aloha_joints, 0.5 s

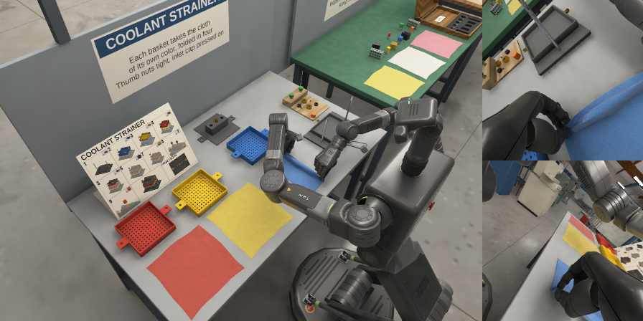R joints 59 56 -73 129 92 -44 -30, 307 -60 24, 0 26 -97, 0 97 26, 0, tips 15 41 122, 16 56 124, 7 45 63, -10 43 56, -22 41 51. L joints 77 4 -70 65 79 -81 -35, 516 -58 25, 0 26 -97, 0 97 26, 0, tips 16 -45 122, 25 -56 125, 6 -56 124, -10 -43 56, -22 -42 51. Torso joints 270. Base. Camera -73 859 1188, 45 -48 -75, -73 -68 0
[1.341, 0.078, -1.222, 1.129, 1.383, -1.409, -0.608, 0.00, 0.016, -0.045, 0.122, 0.025, -0.056, 0.125, 0.006, -0.056, 0.124, -0.010, -0.043, 0.056, -0.022, -0.042, 0.051, 1.038, 0.984, -1.275, 2.245, 1.600, -0.776, -0.528, 0.00, 0.015, 0.041, 0.122, 0.016, 0.056, 0.124, 0.007, 0.045, 0.063, -0.010, 0.043, 0.056, -0.022, 0.041, 0.051, 0.270, 0.000, 0.000, 0.000]

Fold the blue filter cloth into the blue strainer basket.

[1.344, 0.064, -1.223, 1.116, 1.380, -1.409, -0.606, 0.33, 0.015, -0.020, 0.125, 0.024, -0.074, 0.125, 0.006, -0.074, 0.125, -0.010, -0.041, 0.062, -0.021, -0.039, 0.059, 1.035, 0.999, -1.269, 2.246, 1.619, -0.778, -0.548, 0.18, 0.015, 0.020, 0.124, 0.015, 0.073, 0.125, 0.006, 0.044, 0.073, -0.010, 0.041, 0.062, -0.022, 0.040, 0.056, 0.270, 0.000, 0.000, 0.000]
